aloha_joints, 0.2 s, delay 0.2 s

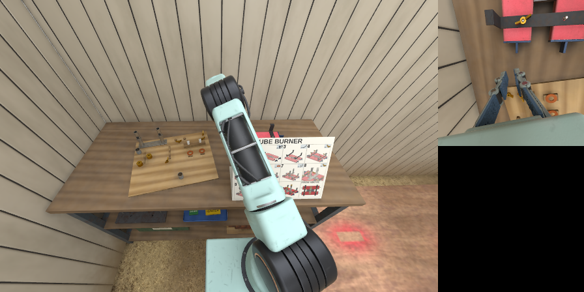R joints -22 62 -24 61 23 51 75, 712 109 91, 17 -2 -99, -96 -22 -16, 18. Torso joints 444. Base. Head -2 48. Camera -2 133 728, 66 -2 -75, -3 -100 0
[-0.380, 1.084, -0.414, 1.072, 0.407, 0.896, 1.315, 0.13, 0.444, 0.000, 0.000, 0.000, -0.033, 0.845]

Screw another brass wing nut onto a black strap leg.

[-0.418, 1.086, -0.301, 1.051, 0.234, 0.808, 0.807, 0.13, 0.444, 0.000, 0.000, 0.000, -0.033, 0.844]
